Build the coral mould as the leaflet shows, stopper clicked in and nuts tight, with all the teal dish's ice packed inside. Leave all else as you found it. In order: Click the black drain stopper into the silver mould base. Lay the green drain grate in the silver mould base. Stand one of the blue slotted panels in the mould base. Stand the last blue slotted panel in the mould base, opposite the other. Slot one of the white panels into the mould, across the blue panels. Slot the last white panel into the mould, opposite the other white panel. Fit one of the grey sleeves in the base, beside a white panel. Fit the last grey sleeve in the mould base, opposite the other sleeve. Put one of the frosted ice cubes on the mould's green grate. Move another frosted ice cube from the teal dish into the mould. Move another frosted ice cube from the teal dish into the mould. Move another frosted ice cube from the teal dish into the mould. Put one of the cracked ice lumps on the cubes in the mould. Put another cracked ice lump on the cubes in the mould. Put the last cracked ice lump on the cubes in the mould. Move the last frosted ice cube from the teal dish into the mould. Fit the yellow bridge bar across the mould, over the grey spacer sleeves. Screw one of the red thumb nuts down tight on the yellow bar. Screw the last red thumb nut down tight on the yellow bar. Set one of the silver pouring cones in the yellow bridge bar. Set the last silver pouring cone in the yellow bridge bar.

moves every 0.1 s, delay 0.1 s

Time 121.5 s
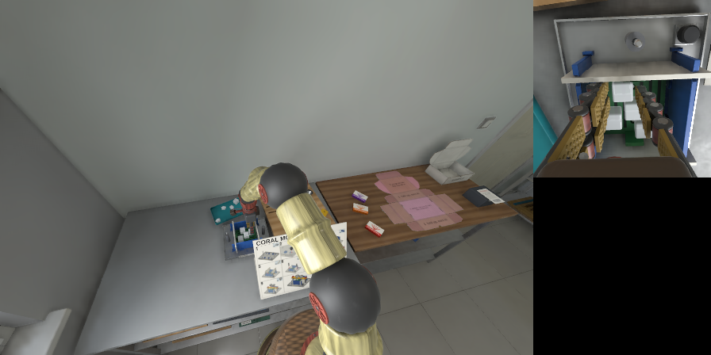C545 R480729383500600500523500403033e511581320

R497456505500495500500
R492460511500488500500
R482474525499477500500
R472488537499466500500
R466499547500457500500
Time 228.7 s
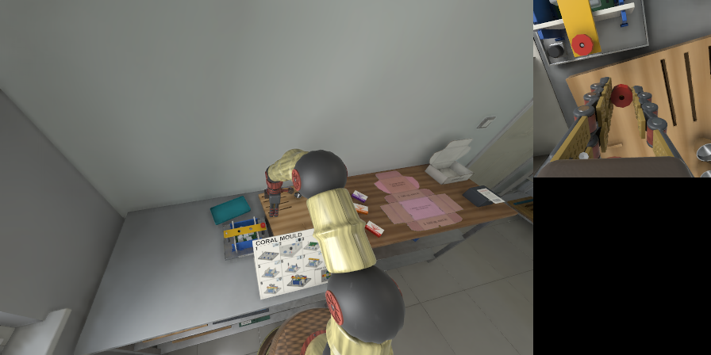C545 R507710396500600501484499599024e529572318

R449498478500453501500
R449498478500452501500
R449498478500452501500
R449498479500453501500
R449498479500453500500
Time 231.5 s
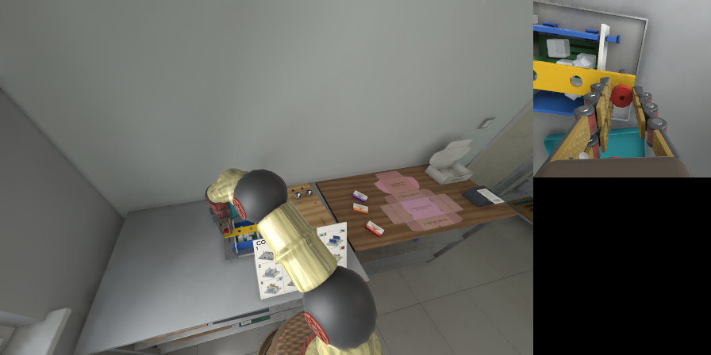C544 R449715372500600500409500459024e499576309

R501504499
R501503499
R501504499
R501504499
hold
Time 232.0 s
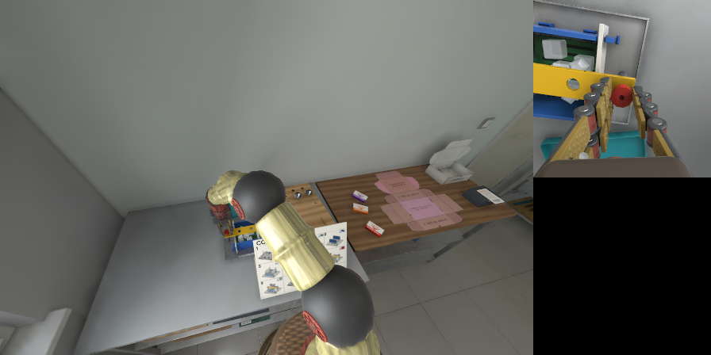C544 R449719372500600500409500459024e498578310

hold
R502499499501514501500
R502499499501530500500
R502499499500545500500
R502499499500555500500
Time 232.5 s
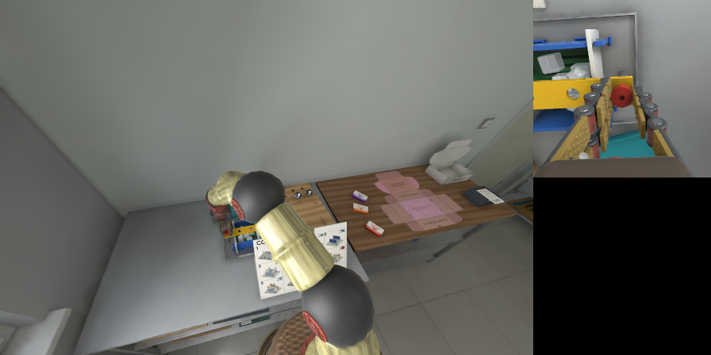C544 R449719372500600501401500487024e498578310

R502499499500559500500
R502499499500560500500
R502499499500560500500
R502499499500560500500
R503499499500560500500
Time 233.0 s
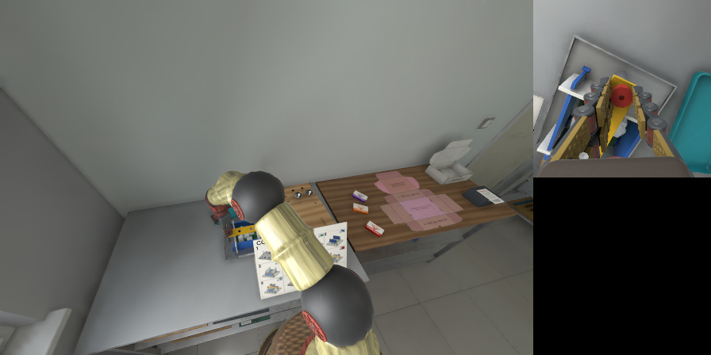C544 R449719372500600501442500581024e498579310

R503499499500560500500
R503499499500560500500
R503499499500560500500
R503499498500560500500
R503499498500560500500
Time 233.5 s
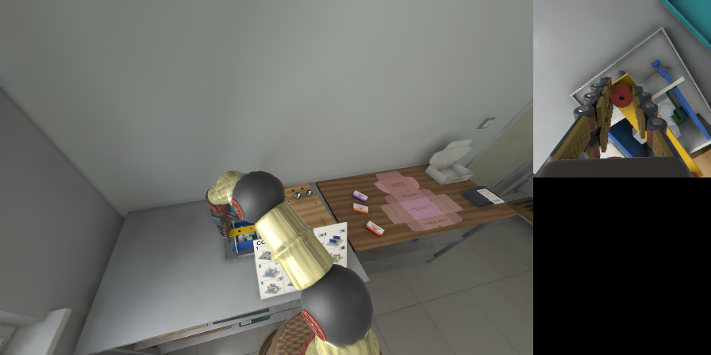C544 R449719372500600500546500589024e498579310

R503499498500560500500
R503498498500560500500
R502498498500560500500
R502498498500560500500
R502498498500560500500
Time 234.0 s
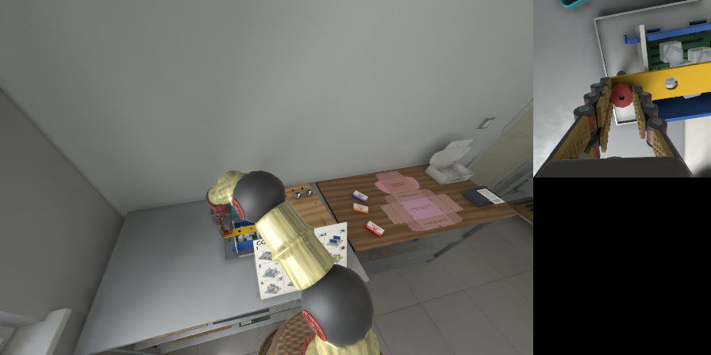C545 R449719372500600500600500499024e499579310

R502498498500560500500
R502498498500560500500
R502498498500560500500
R502498498500560500500
R501498498500560500500
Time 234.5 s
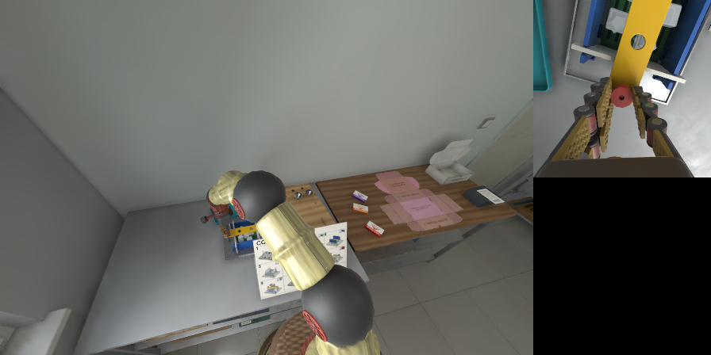C545 R449719372499600500545500411024e499578310

R501498498500559500500
R501498498500557500500
R501498499500550500500
R501498499500539500510
R501498499500522500500
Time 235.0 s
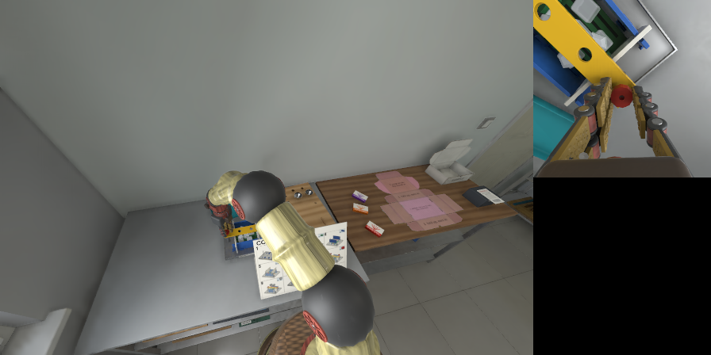C545 R449719372499600501449500414024e498578310

R502498499500508500500
hold
hold
hold
hold
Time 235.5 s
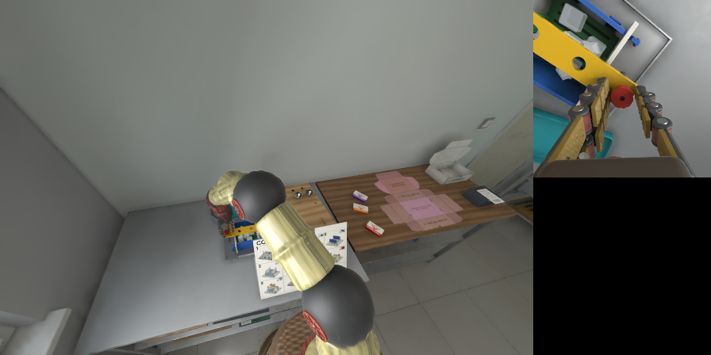C544 R449719372499600501438500421035e498578310

R500498499
R500498499500497500500
R501498499500485500500
R502498499500471500500
R502498499500457500500
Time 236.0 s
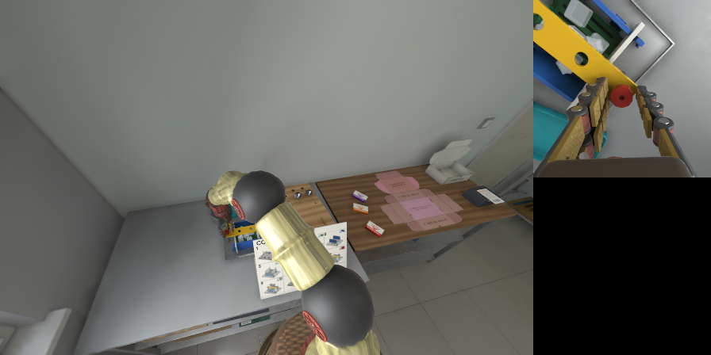C544 R449719372500600501451500413035e498578310

R501498499500447501500
R501498499500443501500
R502498499500442500500
R502498499500441500500
R501498499500441500500
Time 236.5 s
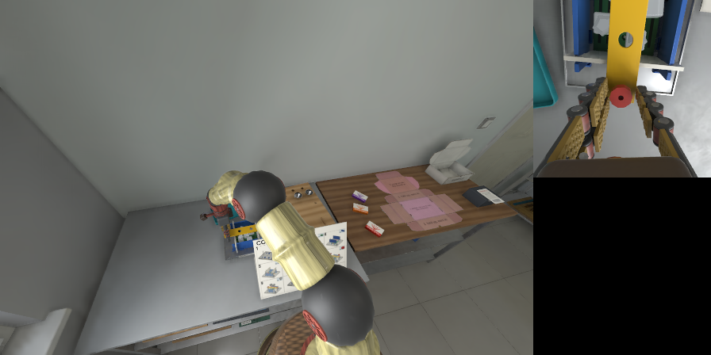C544 R449719372499600500546500411035e498578310

R501498500500441500500
R501498500500441500500
R501498500500442501500
R501498499500442501500
R501498499501441500500
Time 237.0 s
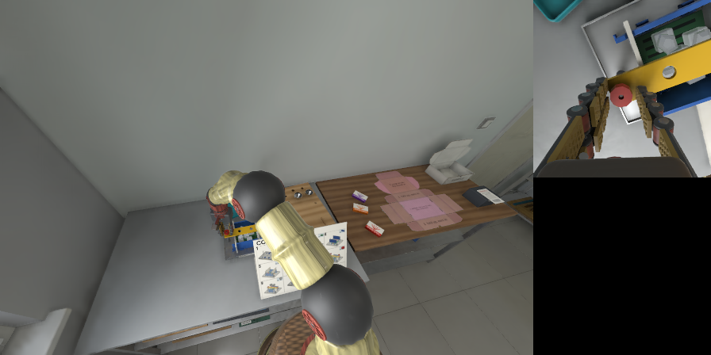C544 R449719372500600499600500499035e498579310

R501498499501441500500
R501498499500442500500
R501498499500442500500
R501498500500442500500
R501498499500441500500
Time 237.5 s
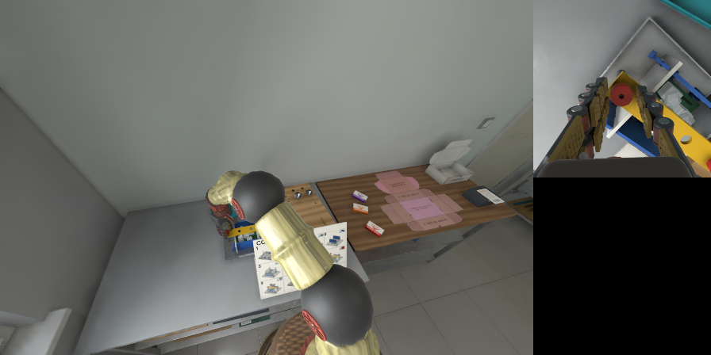C544 R449719372500600500548500588035e498579310

R500498499500441500500
R500498499500442500500
R501498499500442500500
R501498499500441501500
R501498498500441501500
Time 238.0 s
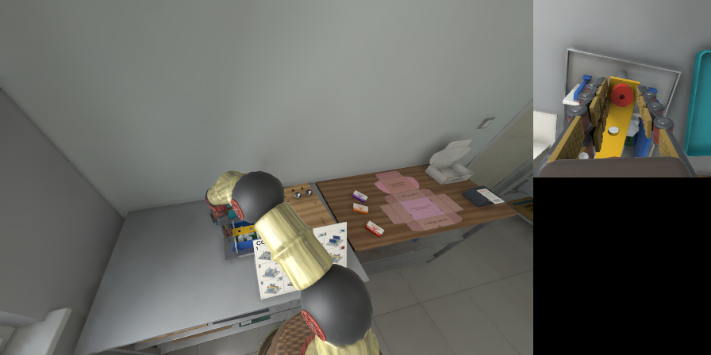C544 R449719372501600500445500584035e498579310

R502498498501442500500
R502498498501442500500
R501498499500443500483
R501498499500451500500
R501498499500462500500
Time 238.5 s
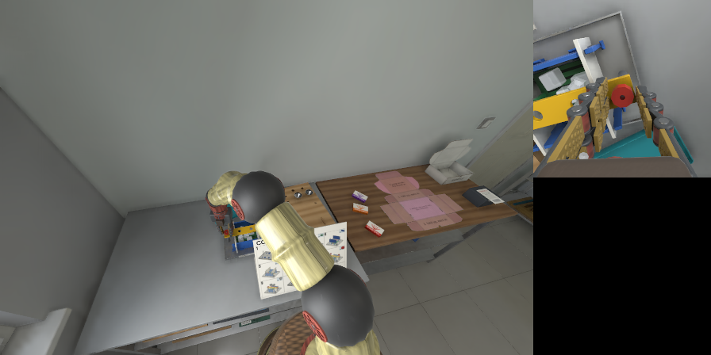C544 R449719372500600501400500493035e498578310

R501498499500478500500
hold
hold
hold
hold
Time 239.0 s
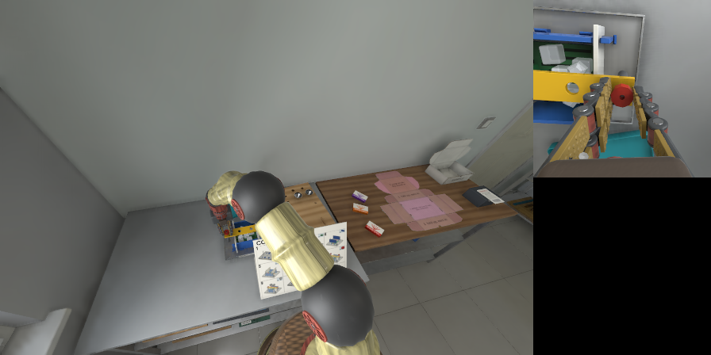C544 R449719372500600501406500467026e498578310

hold
R501498498500514500490
R501498498500530500500
R501498498500545500500
R501498499500554501500
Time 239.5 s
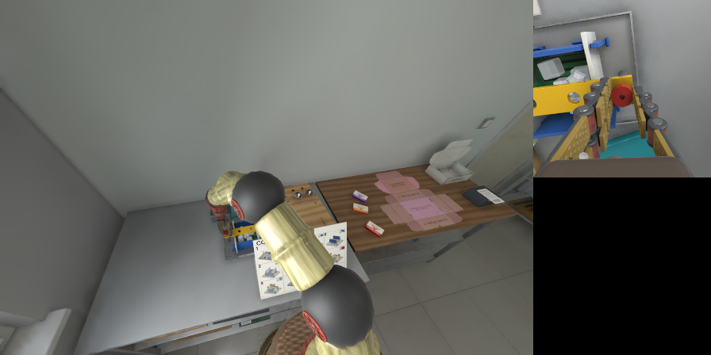C545 R449719372500600501400500505025e498578309

R502498499500558501500
R502498499500558500500
R501498499500558500500
R501498499500559500500
R502498499500559500500
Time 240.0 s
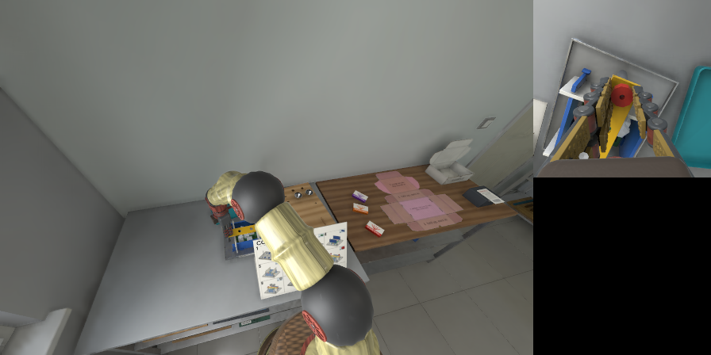C545 R449719372501600501448500585025e498579310

R502498499500559500500
R502498499500559500500
R502498499500558500500
R502498499500558500500
R502498499500559500500
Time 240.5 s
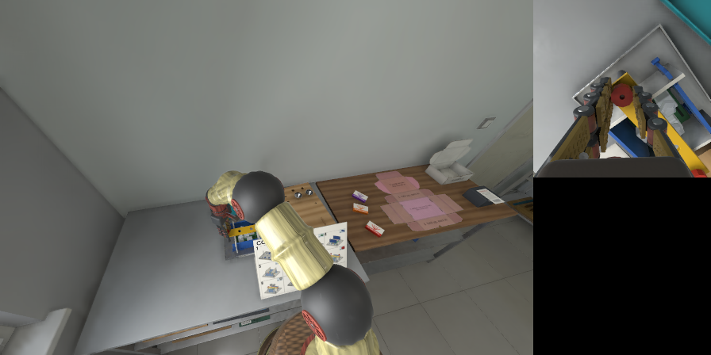C545 R449719372501600500550500586025e498579310

R502498499500559500500
R502498499500559500500
R503498499500559500500
R503498498500558500500
R502498498500558500500
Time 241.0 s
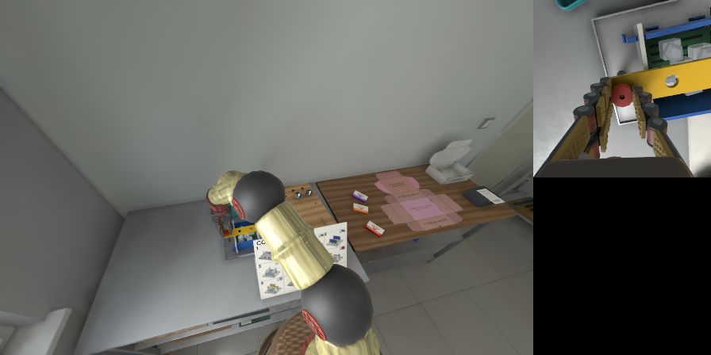C545 R449719372500600500600500495025e499579310

R502498498500559500500
R502498498500559500500
R502498498500558500500
R502498498500558500500
R502498498500559500500
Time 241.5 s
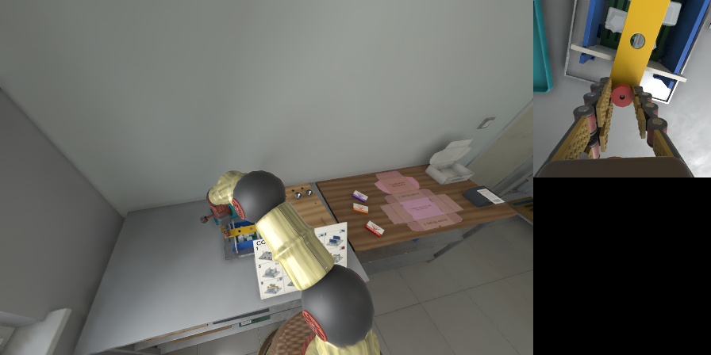C545 R449719372499600500543501410025e499578310

R502498498500559500500
R502498498500557500500
R502498498500549500500
R502498498500538500510
R502498498500522500500
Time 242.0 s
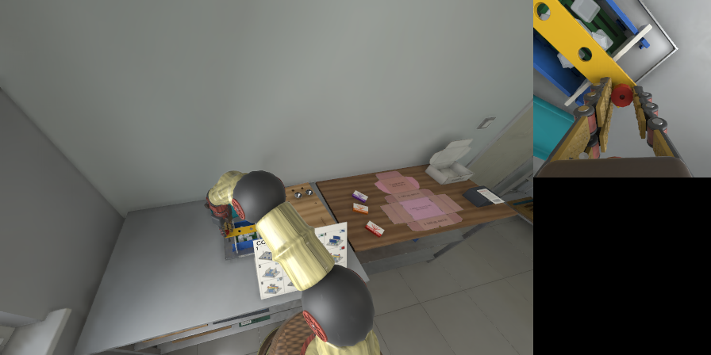C545 R449719372499600501449500414025e499578310

hold
hold
hold
hold
R500499499500497500500
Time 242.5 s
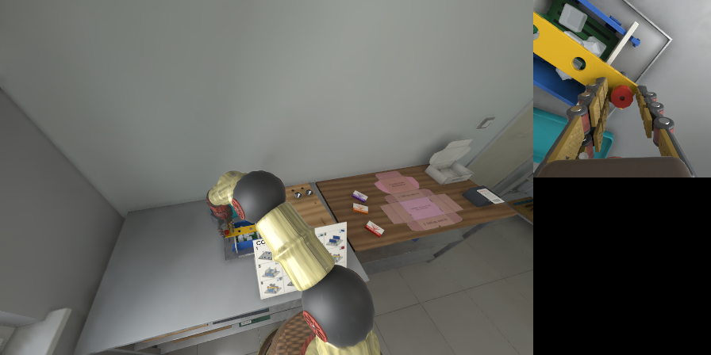C544 R449719372499600501438500421035e498578310

R501498499500486500500
R501498499500471500500
R502498499500457500500
R502498499500447500500
R501498499500443500500
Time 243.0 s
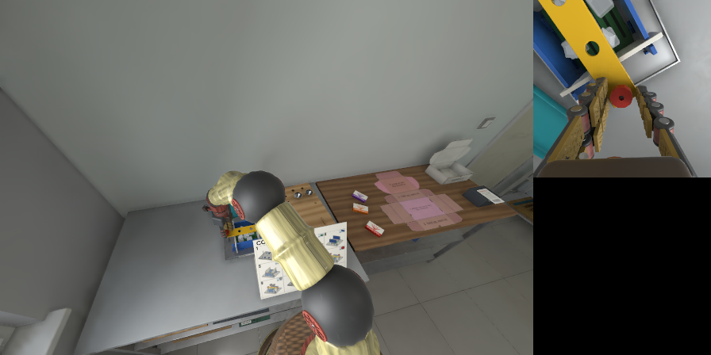C544 R449719372500600501483500402035e498578310

R501498499500442500500
R501498499500442500500
R502498500500442501500
R502498500500442501500
R502498499500442500500
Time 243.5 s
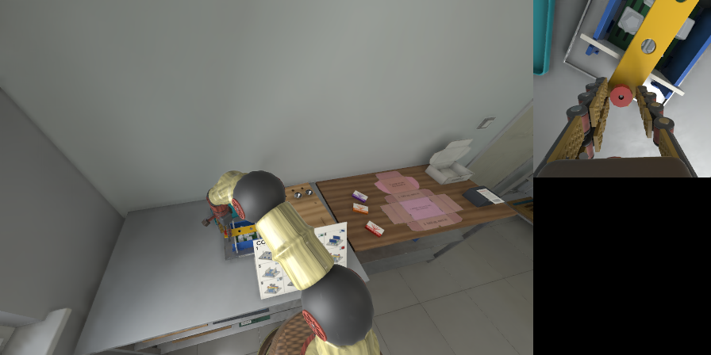C544 R449719372499600500578501438035e498579310

R501498499500442500500
R500498499500442500500
R501498500500443500500
R501498500501443500500
R501498499501442500500
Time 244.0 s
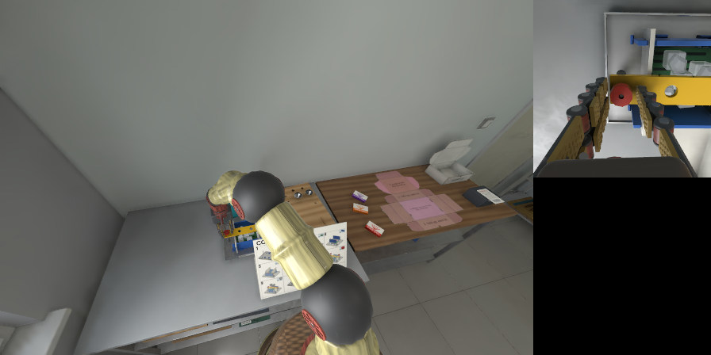C544 R449719372500600500592500538035e498579310

R501498499500442500500
R501498499500442500500
R501498499500442500500
R501498499500442500500
R500498499500442500500
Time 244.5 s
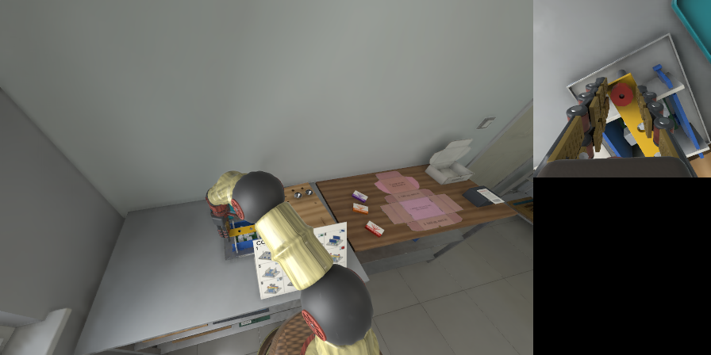C544 R449719372501600500511500599035e498579310

R500498499500442500500
R501498499500442500500
R502498499500442500500
R501498498500442501500
R501498498500442501500
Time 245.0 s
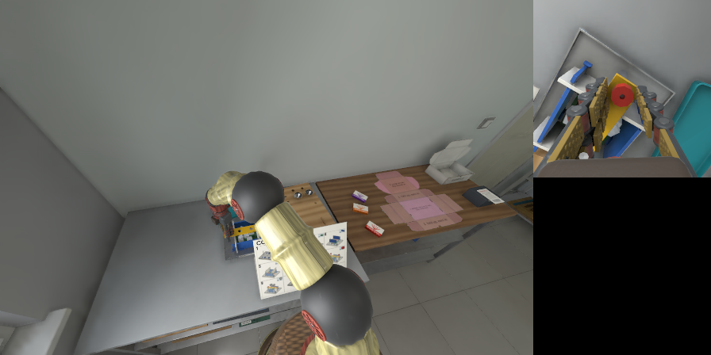C544 R449719372501600501418500557035e498579310

R501498499500444500483
R502498499501452500500
R501498499500463500500
R501498498500479500500
R501498499500492500500
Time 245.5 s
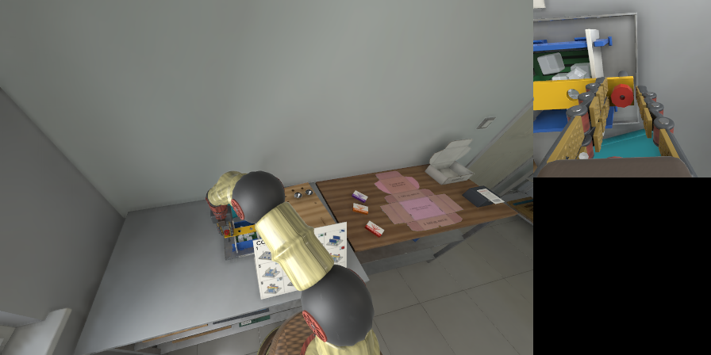C544 R449719372500600501403500475034e498578310

hold
hold
hold
hold
R502498499500515500490
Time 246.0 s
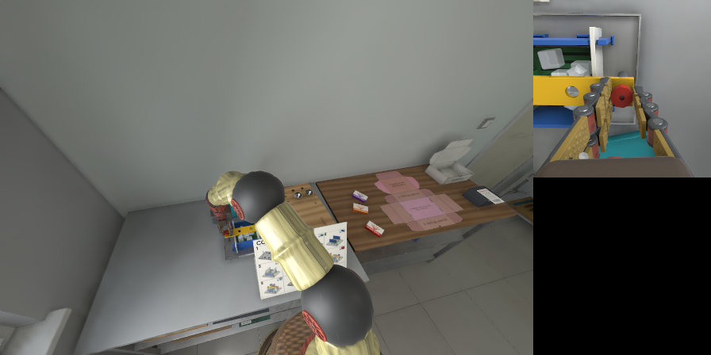C544 R449719372500600501404500472025e498579310

R502498499500530500500
R502498499500544500500
R502498499500553500500
R502498499500557500500
R502498499500558500500
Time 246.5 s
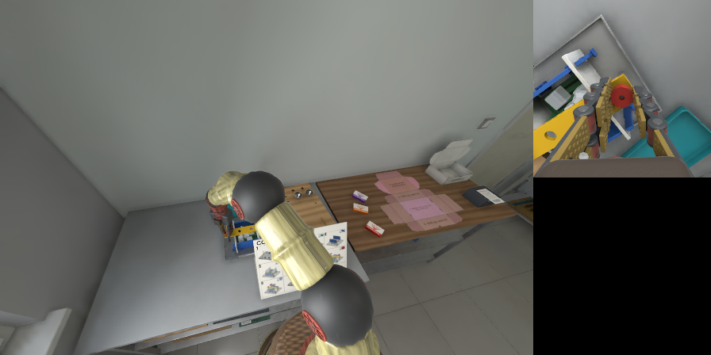C544 R449719372500600501409500541025e498579310

R502498499500559500500
R502498499500559500500
R502498499500558500500
R503498499500558500500
R503498499500558500500
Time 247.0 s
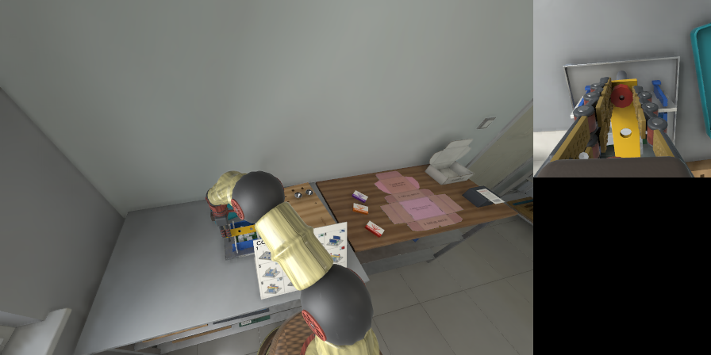C545 R449719372500600500492500600025e498579310

R503498499500558500500
R503498499500559500500
R503498498500559500500
R503498498500558500500
R502498498499558500500
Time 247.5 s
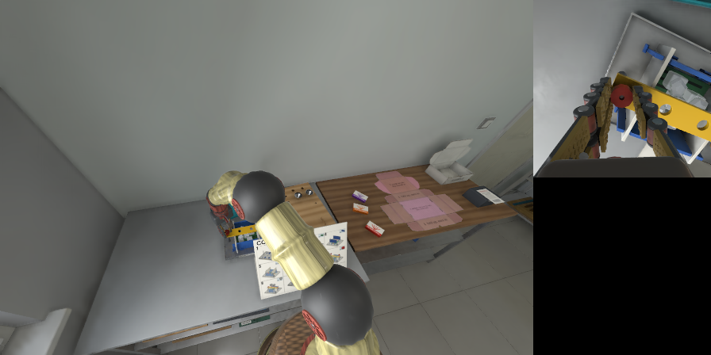C545 R449719372500600500584500555025e499579310

R502498498499559500500
R502498498499559500500
R502498498500558500500
R502498498500558500500
R502498498500558500500
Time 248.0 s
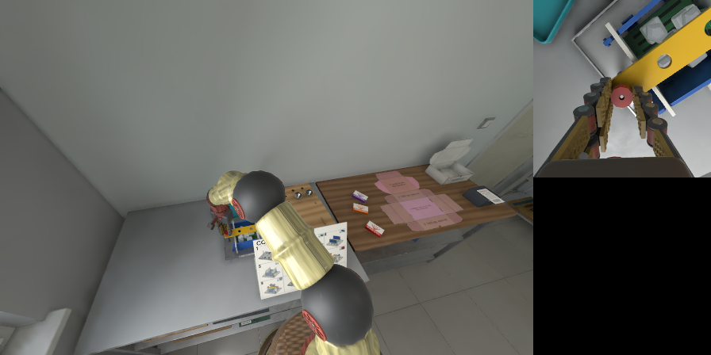C545 R449720372499600500588501453025e498579310

R502497498499558500500
R502497498499558500500
R502497498500558500500
R501497498500558500500
R501498498500557500500
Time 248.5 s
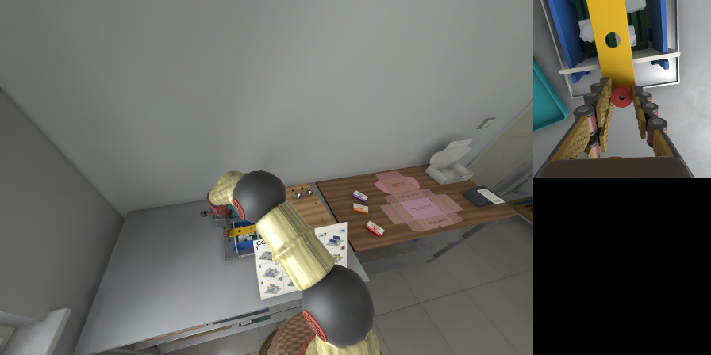C545 R449720372499600501501501400025e499578310

R501497498500549500500
R501497499500537500510
R502497499500521500500
hold
hold
